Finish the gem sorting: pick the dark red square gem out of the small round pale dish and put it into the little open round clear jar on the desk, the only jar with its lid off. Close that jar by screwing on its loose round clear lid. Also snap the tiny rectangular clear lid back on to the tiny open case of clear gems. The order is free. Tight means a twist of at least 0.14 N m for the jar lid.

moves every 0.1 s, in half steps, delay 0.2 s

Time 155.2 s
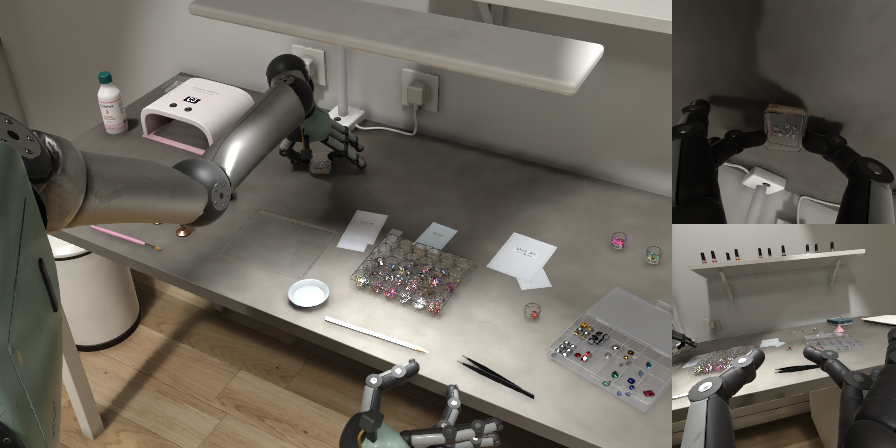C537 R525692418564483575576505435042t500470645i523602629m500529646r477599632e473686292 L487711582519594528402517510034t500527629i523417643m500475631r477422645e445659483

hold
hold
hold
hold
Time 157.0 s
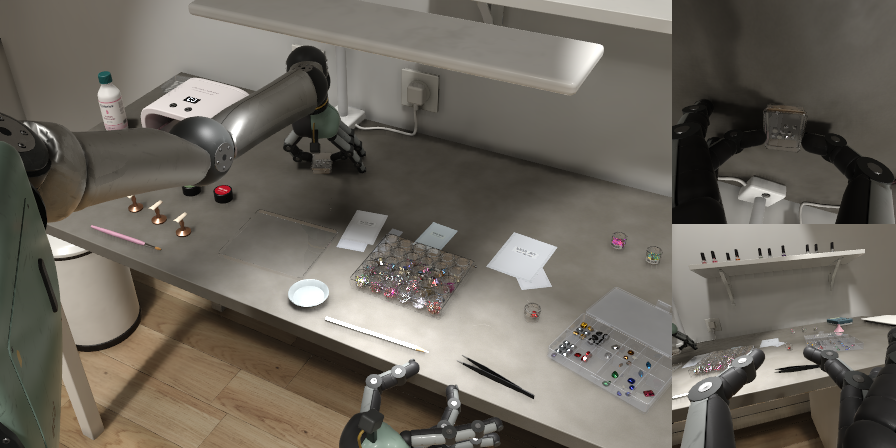C537 R525692418564483575576505435042t500470645i523602629m500529646r477599632e473686292 L488712582506597522401504509034t500527628i523420644m500475631r477422645e448646490

hold
L499502496
L497504495500500500500
L497504495
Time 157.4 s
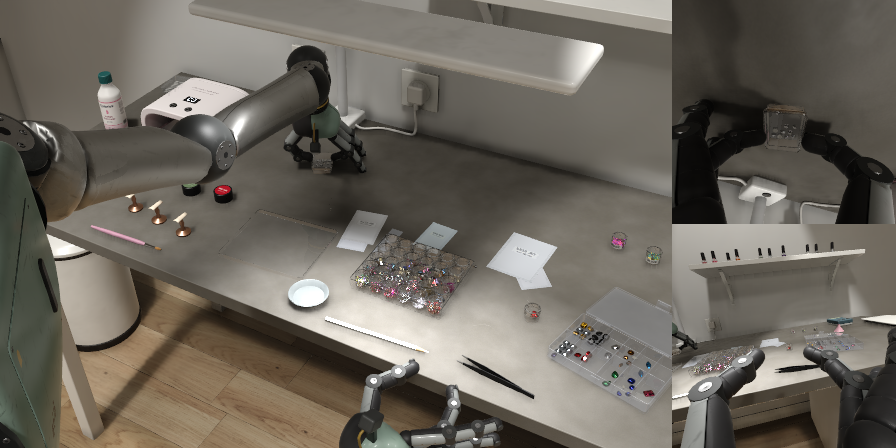C537 R525692418564483575576505435042t500470645i523602629m500529646r477599632e473686292 L488712582506597522401504510034t500527628i523420644m500475631r477422645e448646490

L499506496500500500500
L499506496
L499508496
hold
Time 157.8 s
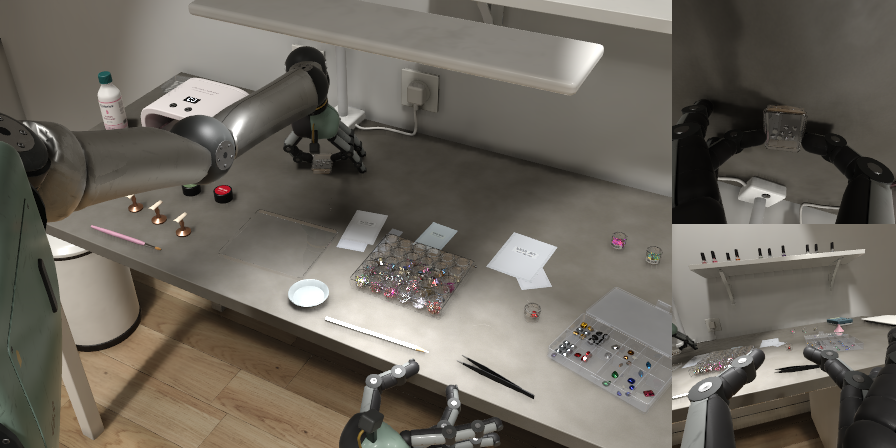C537 R525692418564482575576505435042t500470645i523602629m500529646r477599632e473686292 L488713582507597521401505509034t500527628i523420644m500475631r477422645e447646490

hold
L499510496
L499512496
L499516496
L499518496
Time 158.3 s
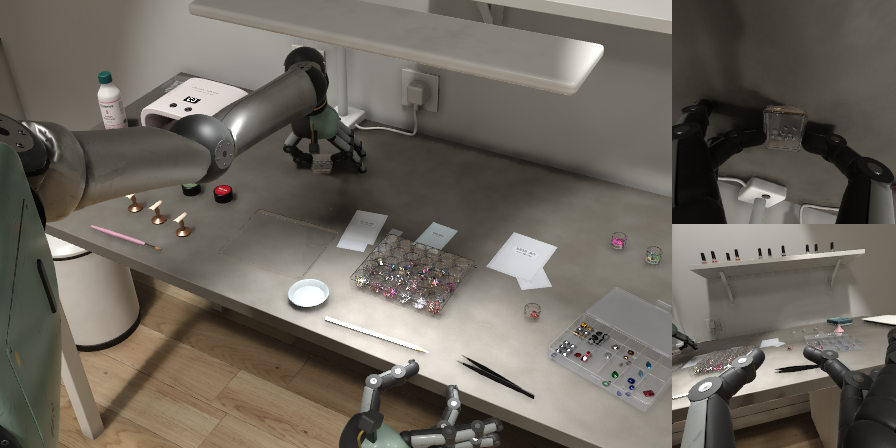C537 R525692418564482575576505435042t500470645i523602629m500529646r477599632e473686292 L488713582508597521401506509034t500527628i523419644m500475631r477422645e447646490

L499520496
hold
L500520494
hold
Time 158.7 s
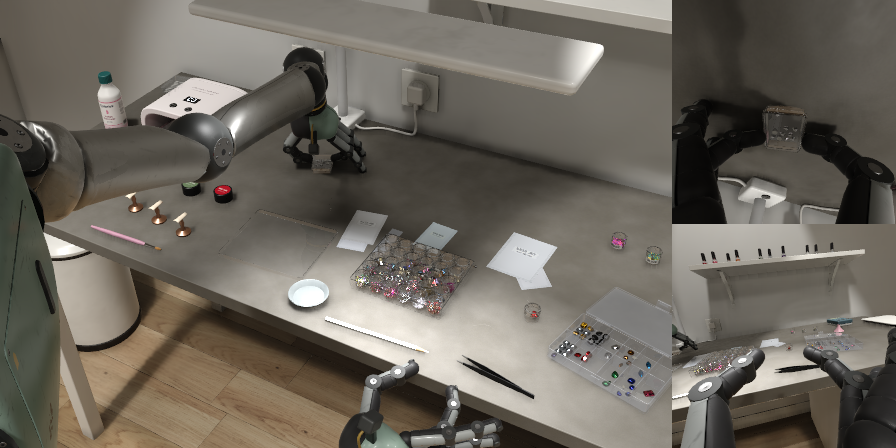C537 R525692418564482575576505435042t500470645i523602629m500529646r477599632e473686292 L488713582509597521401507510034t500526628i523419643m500474631r477422645e447646491

hold
L500524494t500493498m500514494
L500526494t500492498m500515494
L500526494
